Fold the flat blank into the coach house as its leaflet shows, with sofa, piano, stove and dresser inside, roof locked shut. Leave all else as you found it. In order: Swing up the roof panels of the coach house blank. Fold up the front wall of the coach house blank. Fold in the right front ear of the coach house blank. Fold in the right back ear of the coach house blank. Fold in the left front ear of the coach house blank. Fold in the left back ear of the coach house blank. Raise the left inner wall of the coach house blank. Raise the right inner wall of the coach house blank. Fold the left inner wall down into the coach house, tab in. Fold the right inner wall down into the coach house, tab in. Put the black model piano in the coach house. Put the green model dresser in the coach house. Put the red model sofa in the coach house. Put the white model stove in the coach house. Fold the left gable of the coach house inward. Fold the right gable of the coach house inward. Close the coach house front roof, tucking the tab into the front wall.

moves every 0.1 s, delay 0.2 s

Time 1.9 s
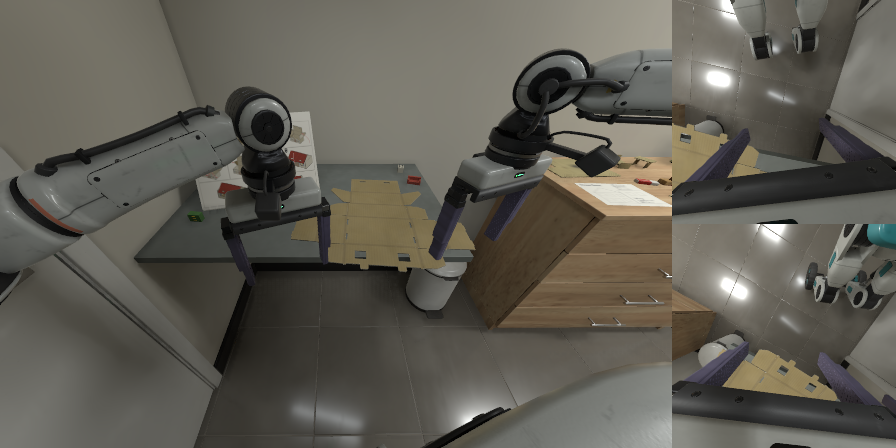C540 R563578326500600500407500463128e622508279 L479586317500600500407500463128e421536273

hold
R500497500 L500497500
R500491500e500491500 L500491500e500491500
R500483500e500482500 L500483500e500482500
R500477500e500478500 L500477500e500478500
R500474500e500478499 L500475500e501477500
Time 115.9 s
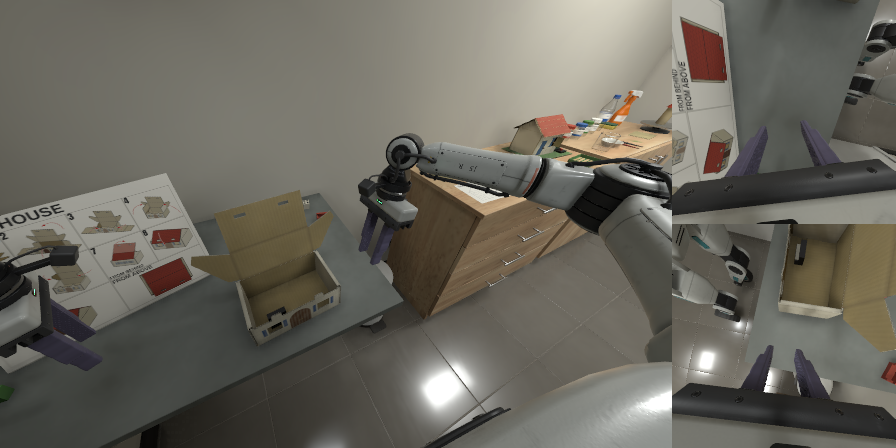C540 R522609346482598489449500586039e598543313 L382615290501600500579500439061e374526219

L437511482500459501504
L440510483500461501500
L445509484500464501500
L461506489500474501500
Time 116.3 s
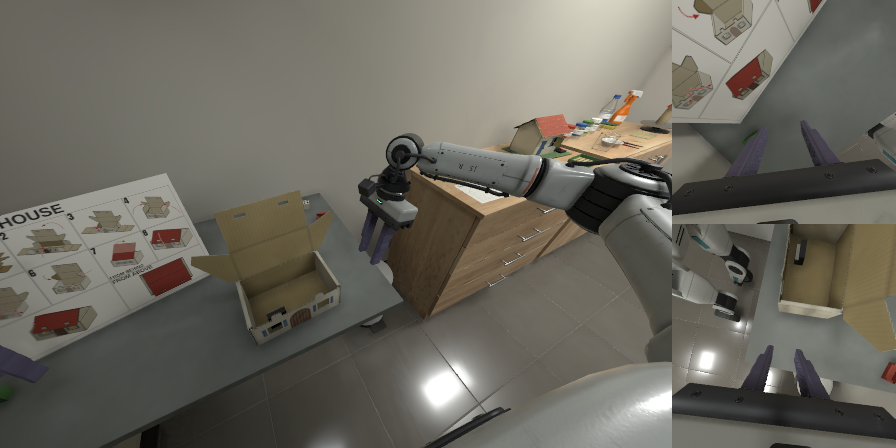C540 R522609346482598489449500586039e598543313 L354620281501600500600499499066e372531212

L477503494500485501500
L488501498500492501500
L493501499500496501500
L496501500500498501500
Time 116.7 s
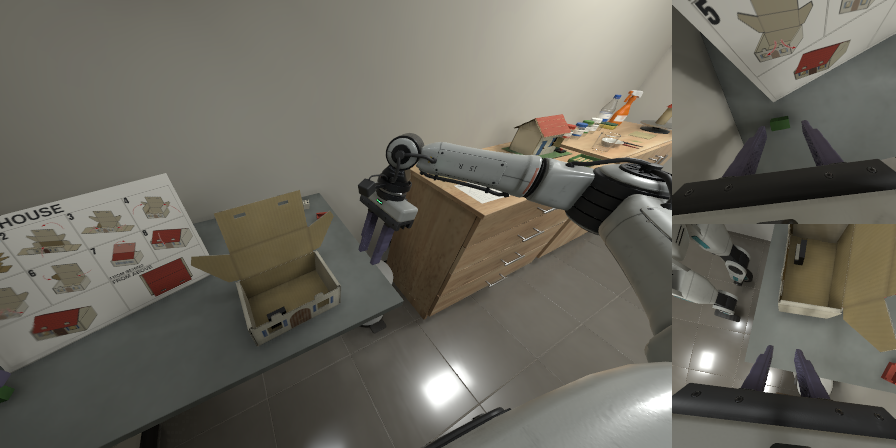C540 R522609346482598489449500586039e598543313 L339622277501600500594499534065e372534212

hold
L500500500
hold
hold
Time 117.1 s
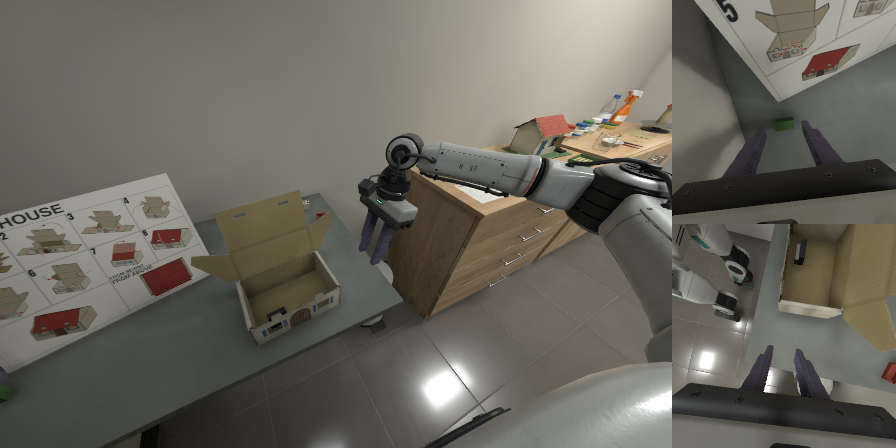C540 R522609346482598489449500586039e598543313 L338622277500600500593500537065e372534213

L500514499
L501528499500499500500
L500529500
L500521501
L501510500
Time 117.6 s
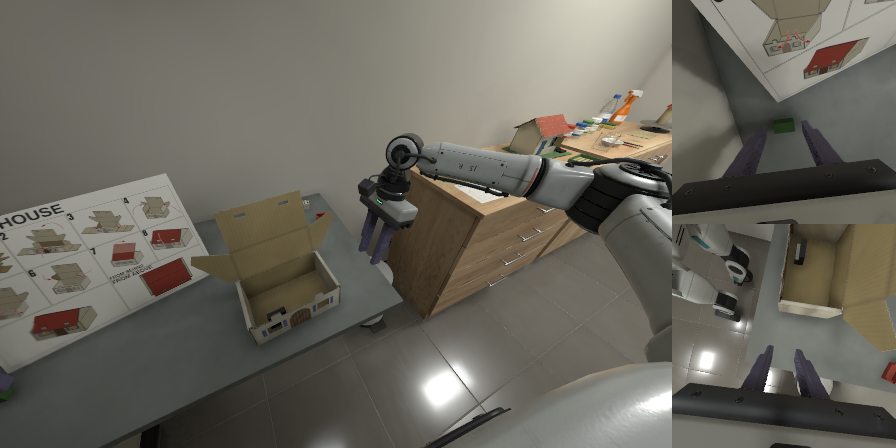C540 R522609346482598489449500586039e598543313 L338629276500600500593500537065e372537214

L500503500
hold
L500500500500500500468
L500500500
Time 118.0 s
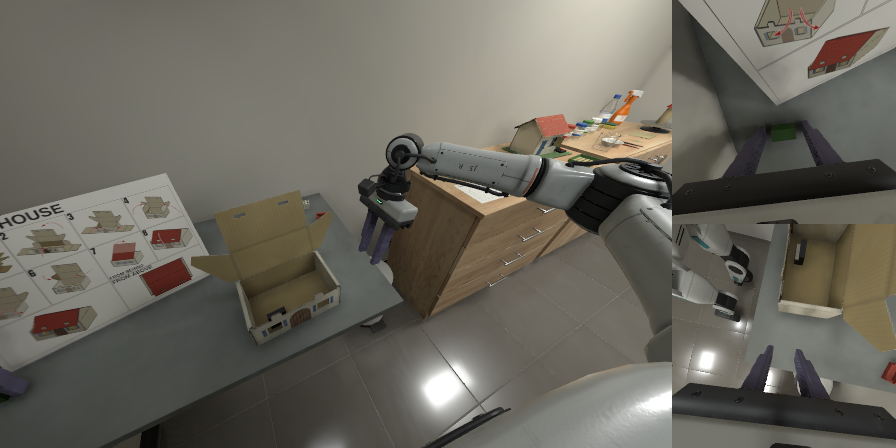C540 R522609346482598489449500586039e598543313 L338634276500600500593500537065e372539215

hold
hold
hold
hold
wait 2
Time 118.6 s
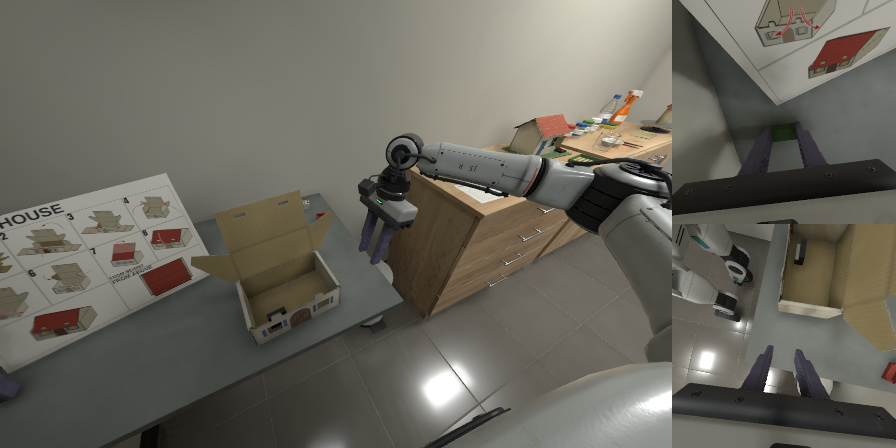C540 R522609346482598489449500586039e598543313 L338634276500600500593500537040e372539215

L500501500500500500493
L500501500500500500504
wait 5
L502491500500501500500
L506481502500504500500
L518474507500513500500
L532473512500524500500
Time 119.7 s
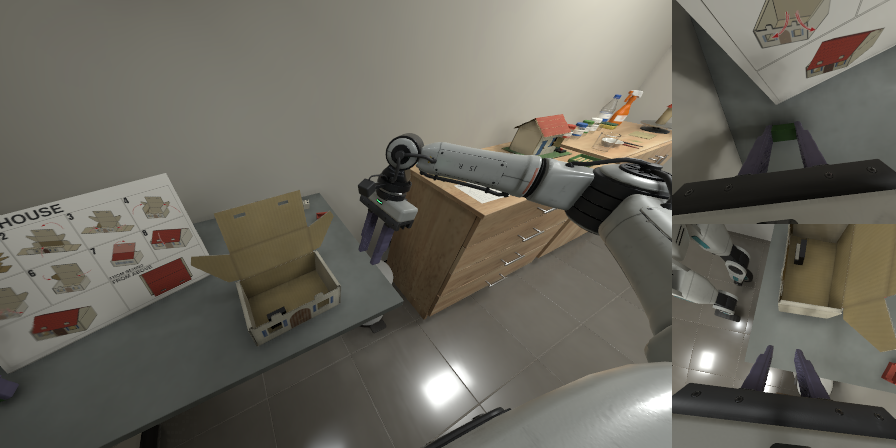C540 R522609346482598489449500586039e598543313 L339632276500600500593500536039e372538215

L546477517500535500500
L557484520499542499500e502490505
L562488522499545499500e504488515
L563489523500546499500
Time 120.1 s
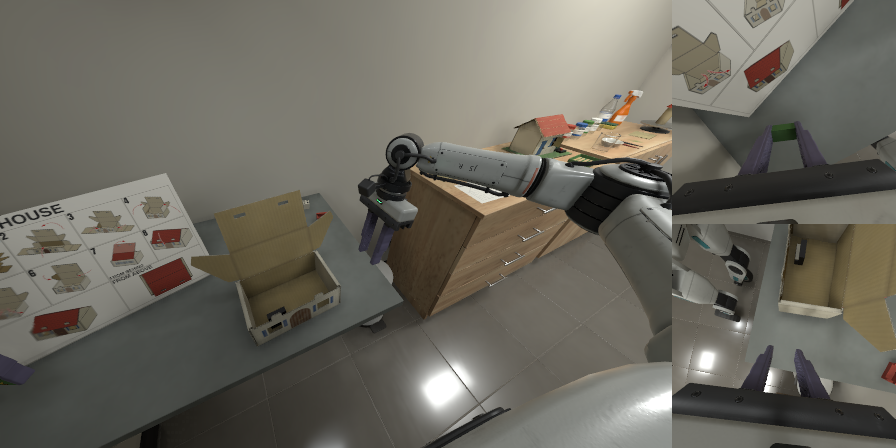C540 R522609346482598489449500586039e598543313 L355621283499600501600501494039e372534211

L564489523500545499500
L564489523500545499500
L563490523500544499500
L563490523500543499500
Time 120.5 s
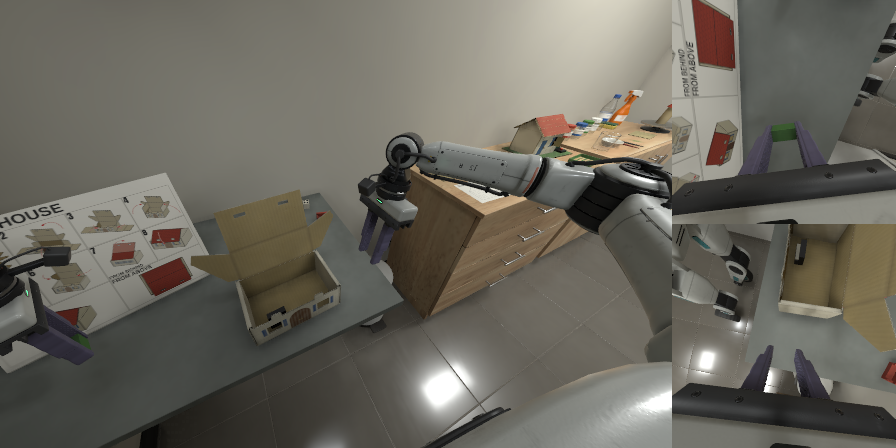C540 R522608346482598489449500586039e598543313 L383616293499600500572501431039e374529219

L563489523500543499500e518491537
L563489523500542500500e522491539
L563489523500542500500e526494540
L562491523500542499500e529497539
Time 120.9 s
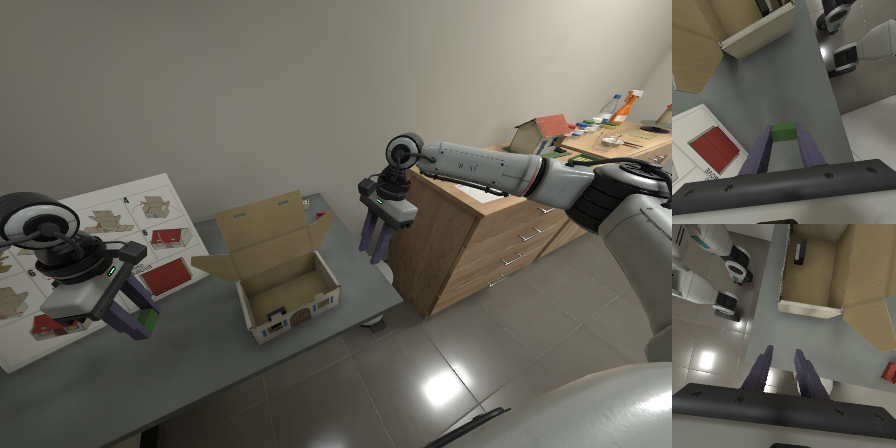C540 R522609346482598489449500586039e598543313 L414611305499600500505500400039e383525239

L562492523500541499500e533498538
L562493524501540499500
L559498526501539499500
L553503525501536500500
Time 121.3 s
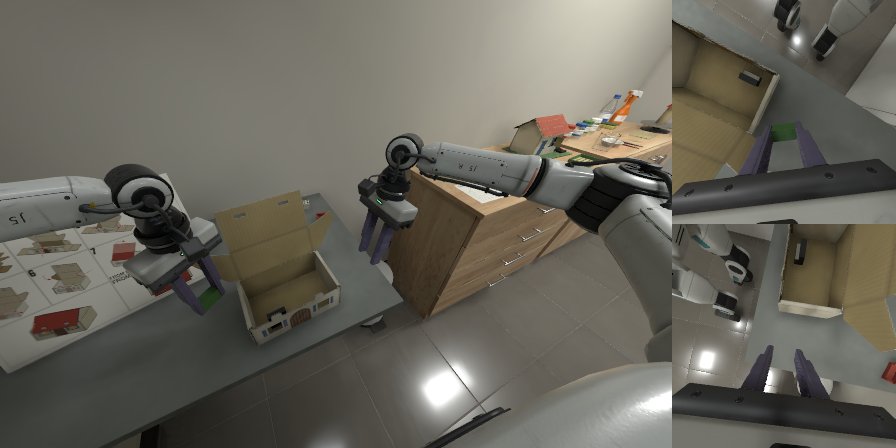C540 R522609346482598489449500586039e598543313 L439607314500600500450499413039e393524253

L538505519501525500500
L521504511501514500500
L510502507501508499500
L506501504500505499500
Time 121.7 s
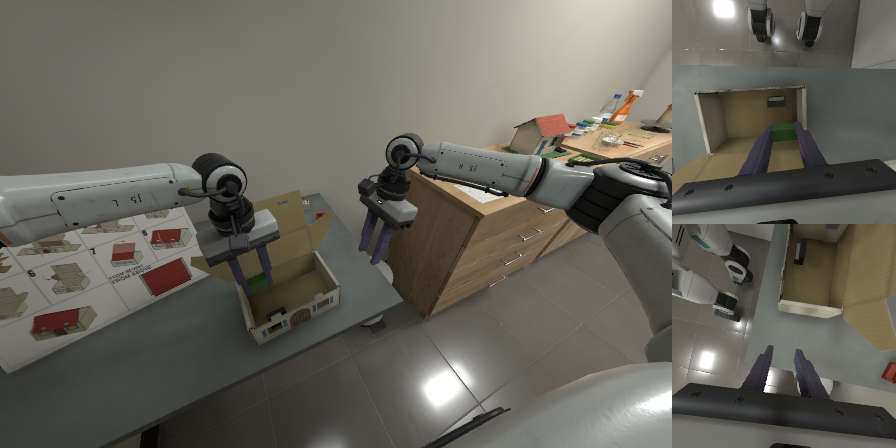C540 R522609345482598489449500586039e597543313 L459608323499600500417499444039e410527267

L503501502
hold
hold
L500509500
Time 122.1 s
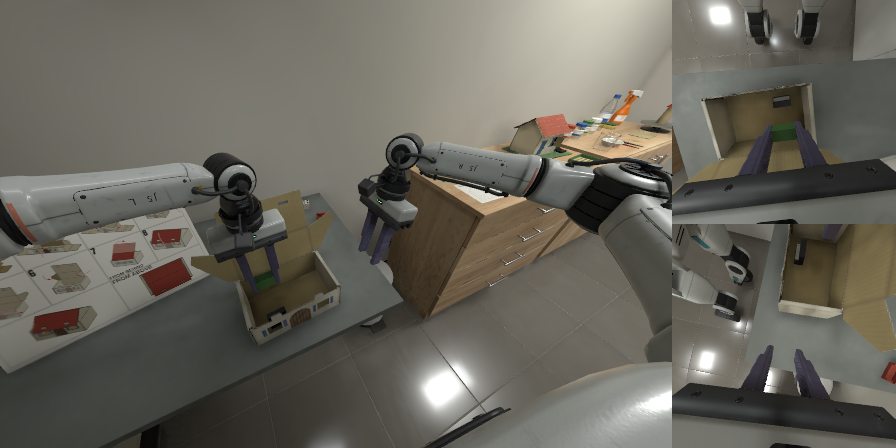C540 R522609346482598489449500586039e598543313 L461609325500600500414500450039e413529269

L500521500
L500533501
L501540501501501500500
L500539500
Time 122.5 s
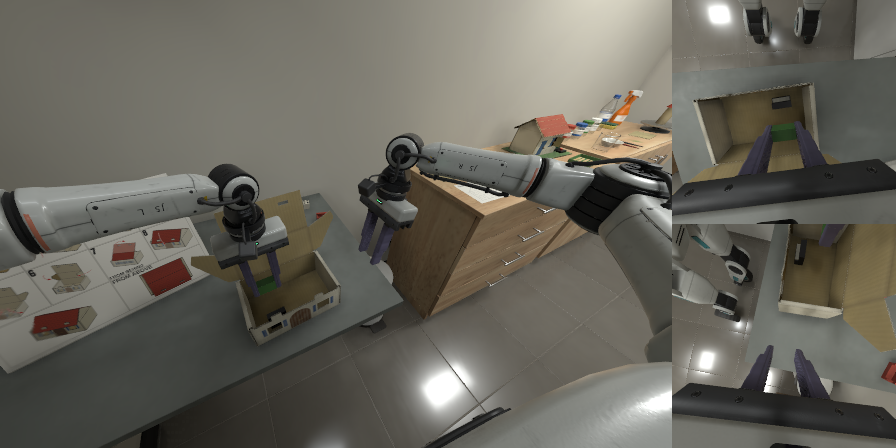C540 R522608346482598489449500586039e598543313 L461615325500600500414500450039e413531269

L500533500
L500522500e505508503
L500512501e505503503
L500506501e502502501
